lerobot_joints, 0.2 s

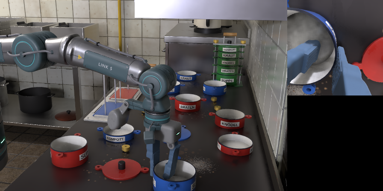R joints 18 78 25 0 77 -80, 774 -240 32, -1 0 -100, -89 46 1, 27. Torso joints 19. Base. Camera 843 -1022 505, -13 94 -32, 99 13 0
{"j1.pos": 17.9, "j2.pos": 77.7, "j3.pos": 25.0, "j4.pos": 0.1, "j5.pos": 77.4, "j6.pos": -80.5, "grip.pos": 30, "t1.pos": 18.6, "forward.pos": 0.0, "left.pos": 0.0, "turn_left.pos": 0.0}

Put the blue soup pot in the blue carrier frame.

{"j1.pos": 17.9, "j2.pos": 78.4, "j3.pos": 23.6, "j4.pos": 0.2, "j5.pos": 78.3, "j6.pos": -80.5, "grip.pos": 0, "t1.pos": 18.6, "forward.pos": -0.1, "left.pos": -0.3, "turn_left.pos": 0.0}
